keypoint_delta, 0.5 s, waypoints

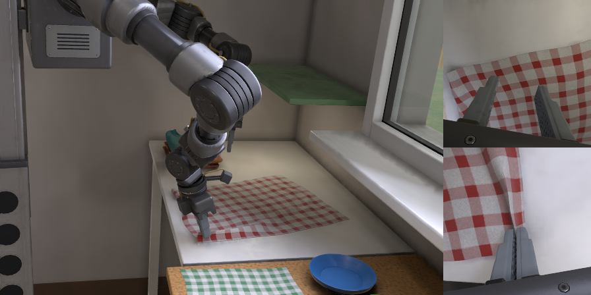R 8 617 1147, 28 95 14, 45 0 -89, 2. L 36 513 1500, -4 100 -2, 100 4 7, 44. Base. Camera 1386, 3 32 95, 100 -8 0

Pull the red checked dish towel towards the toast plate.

R463500508503501490497500497 L501501498503498521511501485 B500500500
